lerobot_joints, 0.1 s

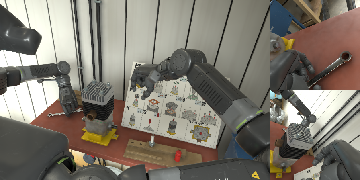R joints 120 69 -89 114 118 -55 -16, 455 -185 272, 13 23 -96, 48 84 26, 17, tips 15 25 124, 15 69 125, 7 43 74, -10 41 66, -21 40 59. L joints 91 26 -97 46 126 -95 -125, 559 196 -4, 5 -7 -100, 78 62 -1, 14, tips 18 -26 107, 17 -67 107, 7 -44 74, -10 -40 66, -21 -39 60. Torso joints 187. Base. Camera -108 -326 633, 82 23 -52, 30 -95 5
{"right_j1.pos": 119.9, "right_j2.pos": 69.5, "right_j3.pos": -88.8, "right_j4.pos": 114.4, "right_j5.pos": 118.4, "right_j6.pos": -54.8, "right_j7.pos": -15.6, "right_grip.pos": 17, "right_thumb_x.pos": 14.8, "right_thumb_y.pos": 24.6, "right_thumb_z.pos": 124.3, "right_index_x.pos": 15.4, "right_index_y.pos": 69.2, "right_index_z.pos": 125.4, "right_middle_x.pos": 6.5, "right_middle_y.pos": 43.2, "right_middle_z.pos": 74.4, "right_ring_x.pos": -9.7, "right_ring_y.pos": 40.6, "right_ring_z.pos": 66.2, "right_little_x.pos": -21.0, "right_little_y.pos": 39.6, "right_little_z.pos": 59.4, "left_j1.pos": 91.2, "left_j2.pos": 26.0, "left_j3.pos": -96.6, "left_j4.pos": 46.4, "left_j5.pos": 125.6, "left_j6.pos": -94.6, "left_j7.pos": -125.1, "left_grip.pos": 15, "left_thumb_x.pos": 17.6, "left_thumb_y.pos": -26.3, "left_thumb_z.pos": 106.8, "left_index_x.pos": 17.5, "left_index_y.pos": -67.1, "left_index_z.pos": 107.5, "left_middle_x.pos": 6.6, "left_middle_y.pos": -43.6, "left_middle_z.pos": 74.3, "left_ring_x.pos": -9.5, "left_ring_y.pos": -40.1, "left_ring_z.pos": 65.6, "left_little_x.pos": -21.4, "left_little_y.pos": -39.0, "left_little_z.pos": 59.7, "t1.pos": 186.9, "forward.pos": 0.0, "left.pos": 0.0, "turn_left.pos": 0.0}

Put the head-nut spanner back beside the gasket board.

{"right_j1.pos": 119.9, "right_j2.pos": 69.4, "right_j3.pos": -88.9, "right_j4.pos": 114.3, "right_j5.pos": 118.4, "right_j6.pos": -54.8, "right_j7.pos": -15.6, "right_grip.pos": 17, "right_thumb_x.pos": 14.9, "right_thumb_y.pos": 24.4, "right_thumb_z.pos": 124.3, "right_index_x.pos": 15.4, "right_index_y.pos": 69.1, "right_index_z.pos": 125.4, "right_middle_x.pos": 6.5, "right_middle_y.pos": 43.2, "right_middle_z.pos": 74.5, "right_ring_x.pos": -9.8, "right_ring_y.pos": 40.7, "right_ring_z.pos": 65.3, "right_little_x.pos": -21.3, "right_little_y.pos": 39.6, "right_little_z.pos": 59.0, "left_j1.pos": 91.1, "left_j2.pos": 26.0, "left_j3.pos": -96.6, "left_j4.pos": 46.3, "left_j5.pos": 125.6, "left_j6.pos": -94.5, "left_j7.pos": -125.2, "left_grip.pos": 13, "left_thumb_x.pos": 16.6, "left_thumb_y.pos": -28.3, "left_thumb_z.pos": 105.8, "left_index_x.pos": 17.5, "left_index_y.pos": -64.1, "left_index_z.pos": 106.5, "left_middle_x.pos": 6.6, "left_middle_y.pos": -43.6, "left_middle_z.pos": 73.3, "left_ring_x.pos": -9.6, "left_ring_y.pos": -39.8, "left_ring_z.pos": 65.2, "left_little_x.pos": -21.4, "left_little_y.pos": -39.0, "left_little_z.pos": 58.7, "t1.pos": 186.8, "forward.pos": 0.0, "left.pos": 0.0, "turn_left.pos": 0.0}
